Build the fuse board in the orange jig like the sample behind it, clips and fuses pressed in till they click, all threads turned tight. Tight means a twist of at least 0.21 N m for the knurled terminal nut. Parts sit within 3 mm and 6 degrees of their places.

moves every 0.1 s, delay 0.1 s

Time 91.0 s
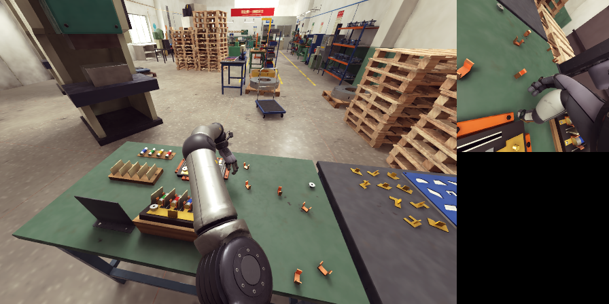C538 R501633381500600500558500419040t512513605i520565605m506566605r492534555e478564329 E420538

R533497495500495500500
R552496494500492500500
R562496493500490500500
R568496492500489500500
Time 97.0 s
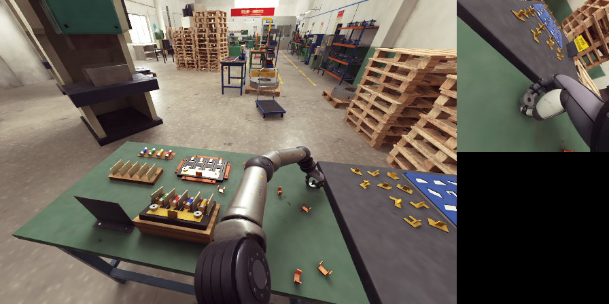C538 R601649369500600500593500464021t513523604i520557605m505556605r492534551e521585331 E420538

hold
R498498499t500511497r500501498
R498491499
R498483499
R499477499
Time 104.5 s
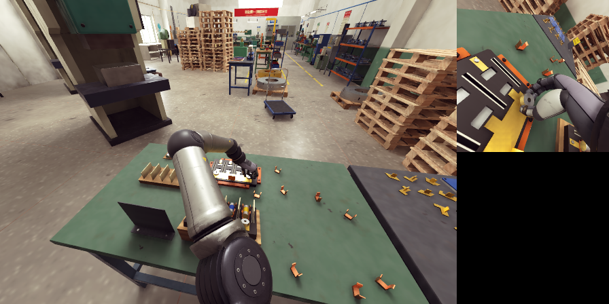C538 R524642378500600500597500476021t512522605i520556605m506556605r492536547e471558325 E420538

R500499500500541500500t503514496
R500499500500558500500t503514496i499493498
R500499499500564500500
R500499499500565501500
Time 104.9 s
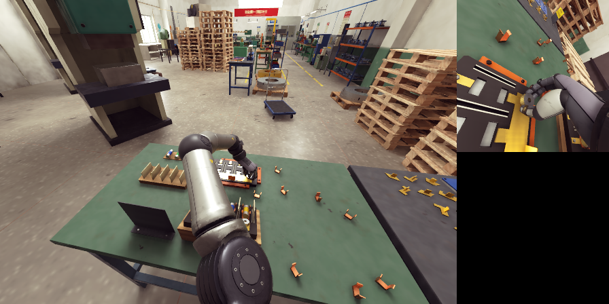C538 R524642378500600500578500437021t512523604i520556605m505556605r492536547e476564328 E420538

R501498499500562501500
R501498498500544501500
R501498498500525500500
R500498498500509500500
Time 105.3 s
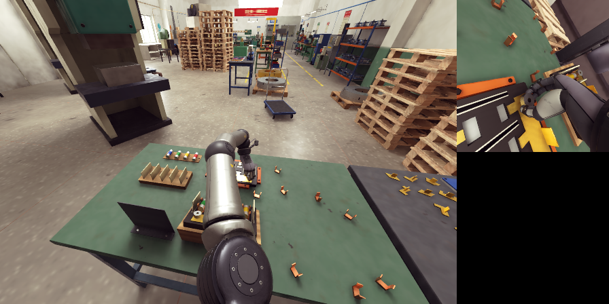C538 R524642378500600500526500403021t512523604i520556605m505556605r492536547e492573333 E420538

hold
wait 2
Rt502507498i499496499m500496498
Rt500501500i500500501m500499500
R500497498t500499500i500502500m500502500
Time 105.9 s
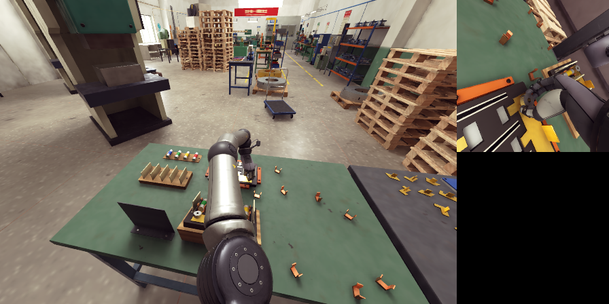C538 R524642378500600500521500402021t512522604i520556605m505556605r492536547e494574334 E420538

R500497499500497500500t500498500i500503500m500503500
R500498499500478500500t500497500i500504500m500504500
R499500499500457500500t501494500i500505500m500506500r500499502e464480491
R498500498500440500500t501496500r500499504
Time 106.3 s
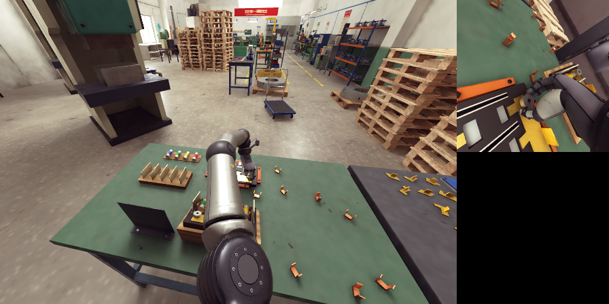C538 R524641378500600500533500405028t511519605i520560605m505560606r492536547e492573334 E420538

R498499497500433499500r500499504
R499498497500431499500m501501500r500499505
R500498498500430499500r500499504
R500498498500430500500
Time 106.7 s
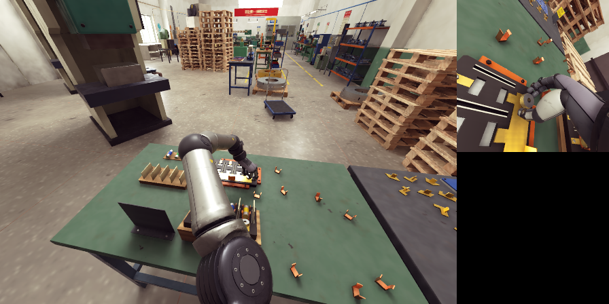C538 R524642377500600500588500453035t512516605i520563605m505563606r492534553e476564328 E420538

R500498498500430499500r500500502e490462480
R500499498500431499500
R500499499501431500500
R500499499501431500500
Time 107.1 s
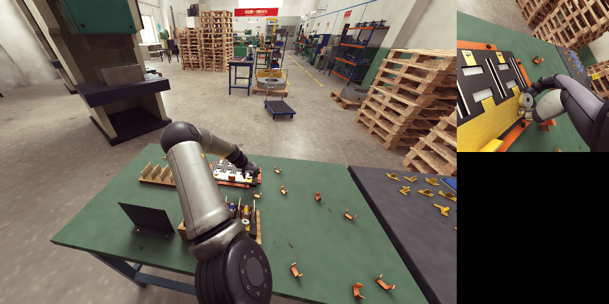C538 R524642377500600499595500530035t512516605i520563605m505563606r492534555e470551321 E420538

R500499499501431500500
R500500499501435500500
R499500499501439500500e575479498
R499500500501444500500e562491499
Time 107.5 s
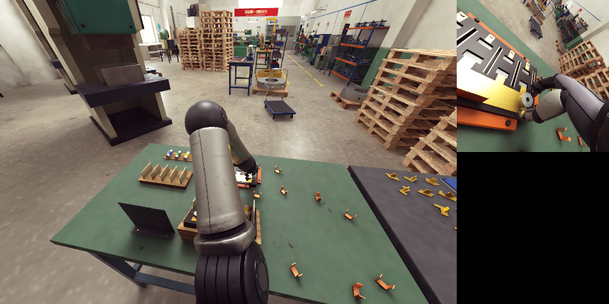C538 R525641377500600500547500588035t512516605i520563605m506563606r492534555e486539320 E420538

R499500500501447500500e539502503
R499500499500449500500e514513510
R498500498499445500500e493525518
R498500498499439499500e482539525
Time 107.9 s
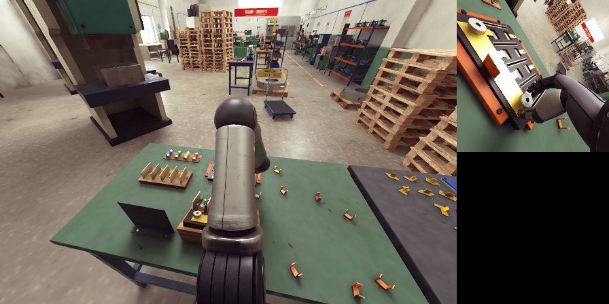C538 R524641378500600502488498599035t512516605i520563605m506563606r492534555e502537321 E420538

R499500497499434499500e484549527
R500500497499432500500e494553525
R500500497498431500500
R500499498499432501500
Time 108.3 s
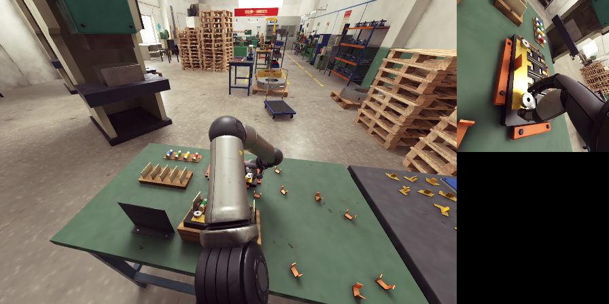C538 R525642378501600501423500564035t512516605i520563605m506563606r492534555e497551328 E420538

R499499498499447501500
R499499498500469501500
hold
hold
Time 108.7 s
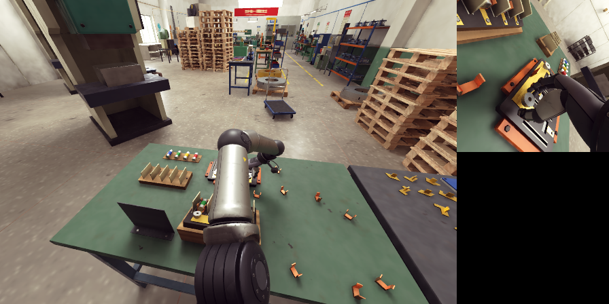C538 R525642377500600500401500514035t512516605i520563605m506563606r492534555e501562332 E420538

hold
R499499499500500500500
Rt500506500i500495500m500494500
hold
Ri500495500m500494500
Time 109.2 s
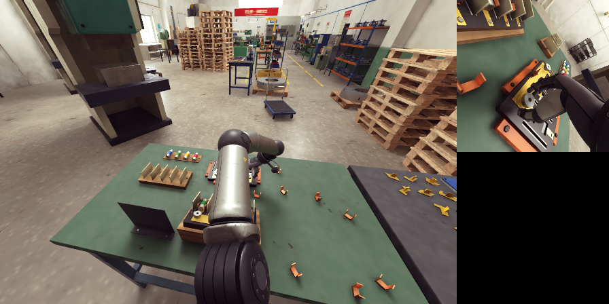C538 R525642377500600500401500512033t512517605i520562605m506562606r492534555e502563332 E420538

Rt500505500i500495500m500499499
Rt500505500i500497500m500500499
Rt500502500i499500500
Rt500504499i499497499m500495499
